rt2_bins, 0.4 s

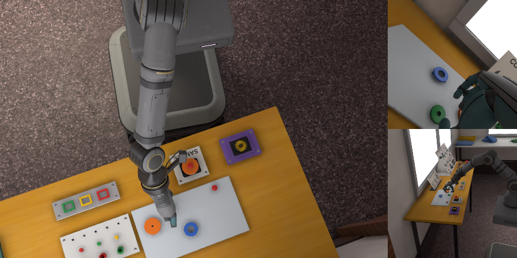R 599 -73 33, -1 4 -100, 100 5 0, 23, tips 13 15 91, 13 64 92, 6 37 62. Camera 716 -51 1269, -24 6 -97, 19 98 1

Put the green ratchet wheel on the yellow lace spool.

0 127 129 121 127 128 128 185 128 129 128 128 126 128 128 128 128
